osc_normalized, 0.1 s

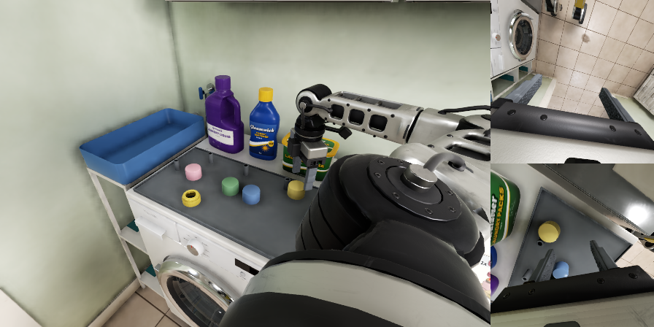R 173 -597 125, -1 -1 -100, -64 77 0, 66. L 379 140 451, 0 0 -100, 0 100 0, 110. Base. Head -63 34. Camera 80 -79 513, 37 -74 -56, -89 -45 0

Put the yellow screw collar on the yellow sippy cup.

[0.135, 0.055, -0.028, 0.001, -0.003, 0.096, -0.20, 0.000, 0.000, 0.000, 0.000, 0.000, 0.000, -1.00, 0.000, 0.000, 0.000, 0.000, 0.000]
